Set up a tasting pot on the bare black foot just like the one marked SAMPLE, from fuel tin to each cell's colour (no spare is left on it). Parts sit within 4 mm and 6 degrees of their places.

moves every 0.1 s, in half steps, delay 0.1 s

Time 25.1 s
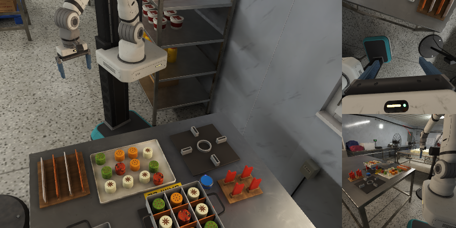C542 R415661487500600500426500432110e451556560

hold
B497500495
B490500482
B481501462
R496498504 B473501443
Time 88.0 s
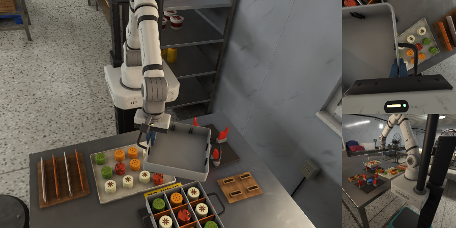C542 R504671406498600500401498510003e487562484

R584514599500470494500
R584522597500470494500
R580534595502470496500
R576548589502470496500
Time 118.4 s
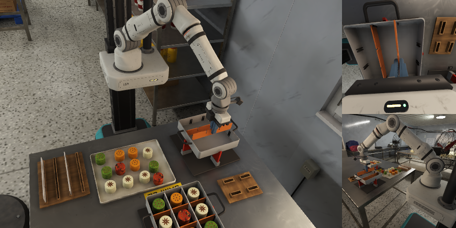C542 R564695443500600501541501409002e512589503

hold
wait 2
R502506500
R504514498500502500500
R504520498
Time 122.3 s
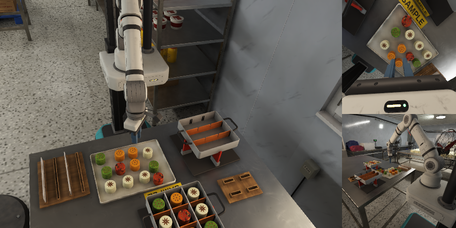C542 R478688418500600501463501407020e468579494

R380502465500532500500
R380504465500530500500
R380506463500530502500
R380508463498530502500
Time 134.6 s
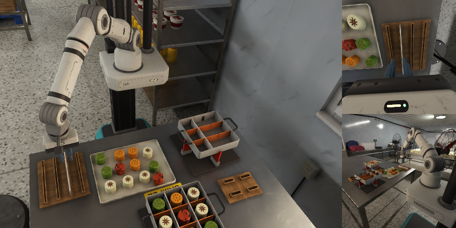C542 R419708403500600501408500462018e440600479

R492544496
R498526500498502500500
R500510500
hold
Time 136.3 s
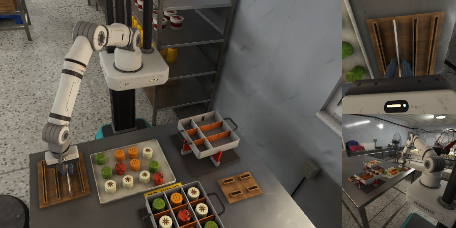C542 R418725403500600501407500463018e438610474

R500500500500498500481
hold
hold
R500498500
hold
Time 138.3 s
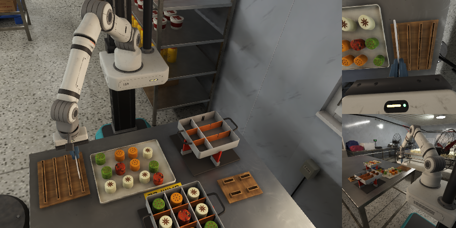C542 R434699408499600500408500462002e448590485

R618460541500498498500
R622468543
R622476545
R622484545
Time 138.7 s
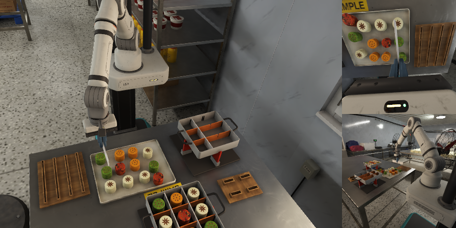C542 R460692417500600500408500461002e461580493

R624490543
R624494543
R624496545502498500500
R624498545
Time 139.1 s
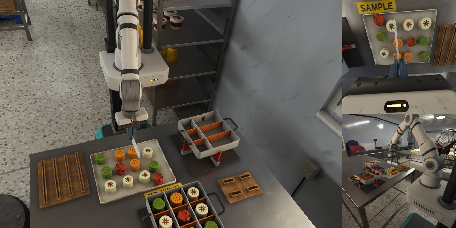C542 R487690426499600500408500461002e473576499

R624498545
R624498543
R624498543500498498500
R624500545
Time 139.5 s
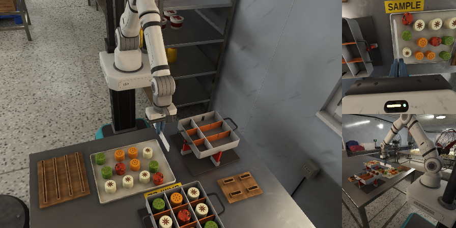C542 R514690435499600500408500460002e486575503

R624500545
R624498543
R622498543
R622500545
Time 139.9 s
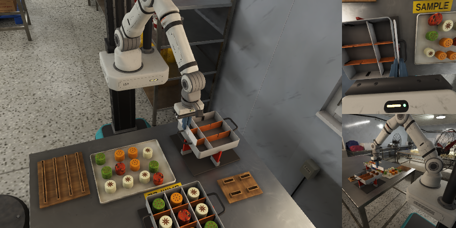C542 R541690444499600500408500460002e499578507

R618500543500498498500
R610500540
R587504530
R561510522
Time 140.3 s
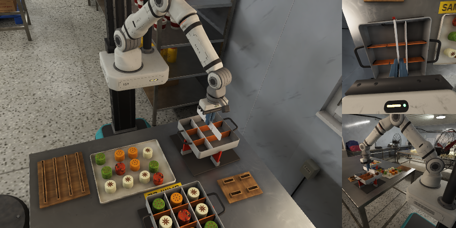C542 R564691452500600500409500459002e510583510

R534512511
R514510505
R504506502
hold
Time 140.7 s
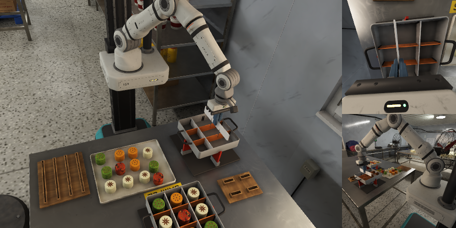C542 R569693453500600500409500459002e513585510

hold
R498498500
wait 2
R500506500
R498516498500500502500
R498520498
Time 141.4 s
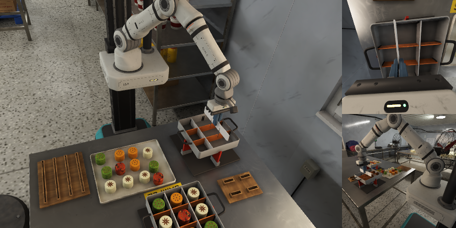C542 R569694453500600500409500459002e514586509

R500518500
R500518500
R500520500
R500526500
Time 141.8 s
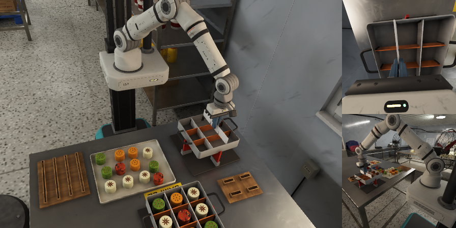C542 R569699453499600500409499459002e515588508

R500530500
R500530500
R500526500
R498514502
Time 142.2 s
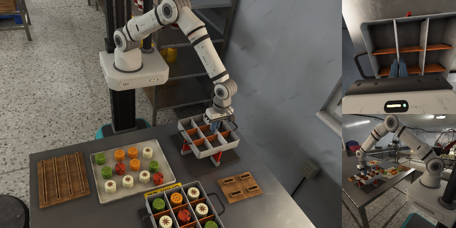C542 R569706453499600500409500459002e517591506

hold
hold
hold
R500500500500500500516
hold
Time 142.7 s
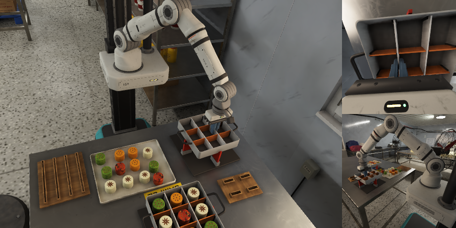C542 R569707453499600501409500459002e517591506

hold
hold
hold
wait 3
R500484500
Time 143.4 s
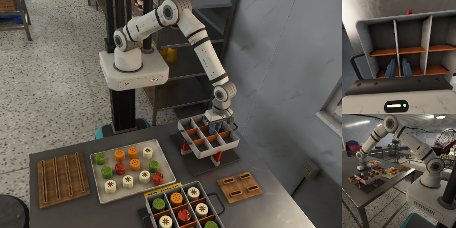C542 R569707453499600501409500459018e517592506

R500466498
R496442496500498500500
R488426491500496500500
R467418469500494500500
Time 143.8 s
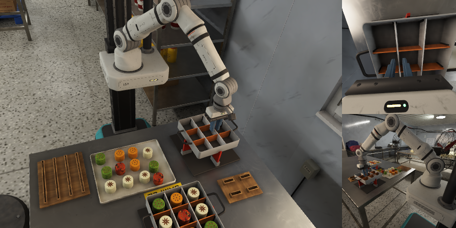C542 R568698452499600500409500458018e514586508

R442426448500492500539
R423446431500490500500
R415466421500490500500
R411482418500490500500
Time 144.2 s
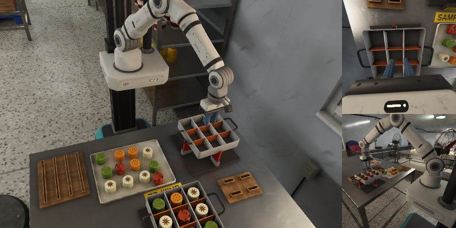C542 R555684441500600500412500452034e503582505

R409492418500490500500
R409500418500490502500
R409506418500490502500
R409516418498490500500
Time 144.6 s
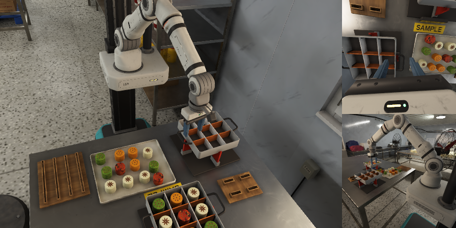C542 R535683423500600501416500446057e495585496

R413530420498490500500
R421552427500490500500
R431572437500490500500
R448588452498490500500
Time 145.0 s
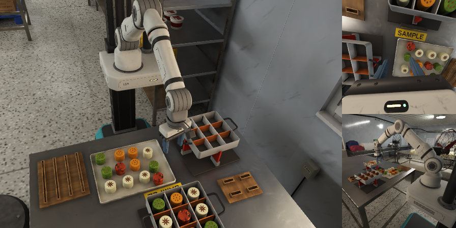C542 R516691407500600501420501439057e488595484

R465596469498492500500
R481586483498494502500
R492566492498494500500
R498542498
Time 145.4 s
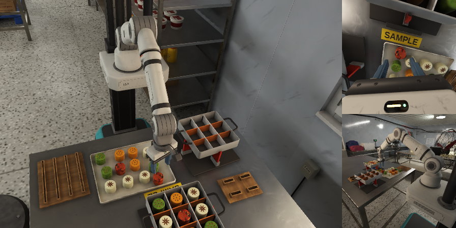C542 R509710401500600501424500435057e487605477

R498524500
R500510500
R500502502
hold
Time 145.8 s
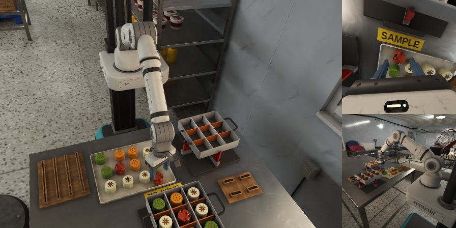C542 R509715400500600500425500434057e487607476

hold
R500508500500498502500
R500518500
R498528500
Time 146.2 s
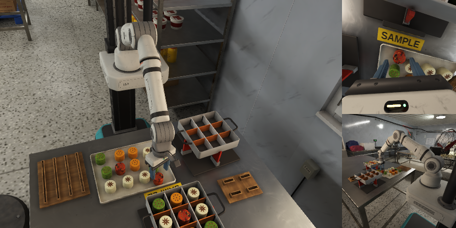C542 R509716401500600500425500433057e487608476

R498534498
R498532500
R500522500
R500510500
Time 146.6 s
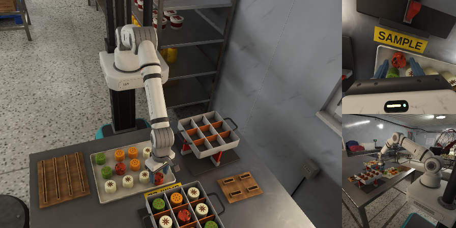C542 R509723400500600500425500433057e488612474

R500504500
hold
R500500502500500500460
R500498500500500500460
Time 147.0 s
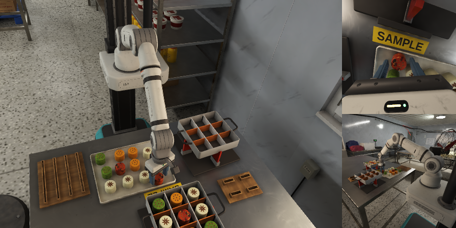C542 R509724401500600500425500433057e488612474

R500498500500500500460
hold
hold
hold
hold
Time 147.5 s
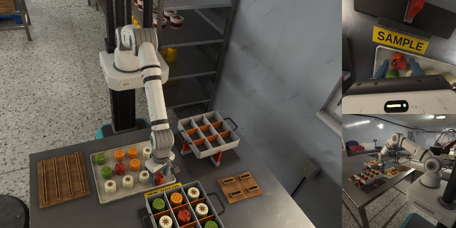C542 R509724401500600500425500433053e488612474

R500500500500500500460
R500500500500500500460
hold
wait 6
R500488500
